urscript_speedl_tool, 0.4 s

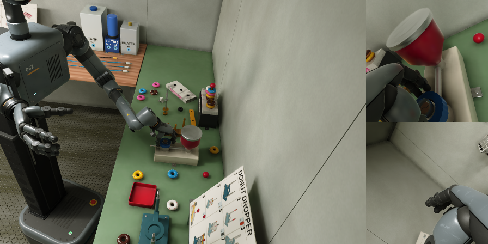R -250 508 522, 100 3 0, 0 -1 -100, 96, tips 17 -13 122, 29 106 123, 6 107 125, -18 107 121. L 31 1065 1039, 0 100 0, -91 0 -41, 67, tips 17 -5 124, 27 -88 125, 6 -89 125, -13 -40 65. Base. Camera 1171, 8 66 75, 99 -12 0

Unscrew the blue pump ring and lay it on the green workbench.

speedl(in_tool([0.000, 0.000, 0.000, 0.00, 0.00, 0.00]), a=5) # right
rq_move(0) # right
set_thumb([0.000, 0.000, 0.000]) # right
set_index([0.000, 0.000, 0.000]) # right
set_middle([0.000, 0.000, 0.000]) # right
set_ring([0.000, 0.000, 0.000]) # right
speedl(in_tool([0.000, 0.004, 0.002, -0.01, -0.01, 2.06]), a=5) # left
rq_move(77) # left
set_thumb([0.000, 0.000, 0.000]) # left
set_index([0.000, 0.000, 0.000]) # left
set_middle([0.000, 0.000, 0.000]) # left
set_ring([0.000, 0.000, 0.000]) # left
set_base([0.000, 0.000, 0.000])
